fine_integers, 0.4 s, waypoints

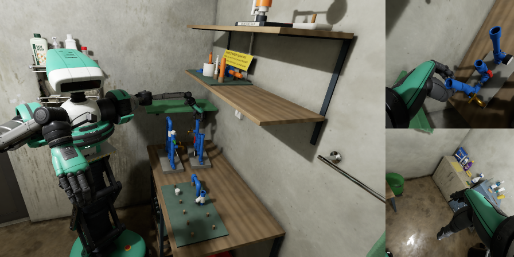R 535 -211 500, 0 0 -100, 100 0 0, 96, tips 15 -12 123, 21 106 124, 4 106 125, -13 107 122, -28 104 102. L 60 831 279, -4 3 -100, -85 -52 2, 19, tips 13 -29 124, 27 -62 125, 5 -63 124, -10 -43 56, -22 -42 51. Base. Camera 1086 -368 939, -61 68 -42, 72 69 7
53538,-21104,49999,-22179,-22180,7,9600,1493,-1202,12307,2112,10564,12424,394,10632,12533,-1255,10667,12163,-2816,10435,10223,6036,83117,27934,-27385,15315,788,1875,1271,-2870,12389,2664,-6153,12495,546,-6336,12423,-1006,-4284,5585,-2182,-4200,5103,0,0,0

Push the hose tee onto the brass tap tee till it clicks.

53534,-20558,50133,-22199,-22204,50,9600,1492,-1201,12307,2112,10562,12425,393,10631,12533,-1256,10666,12164,-2816,10434,10224,5990,83219,28279,-27385,15314,788,384,2037,-6837,10518,2076,-4139,11654,515,-4464,11584,-1053,-4236,5646,-2136,-4181,5142,2,0,0
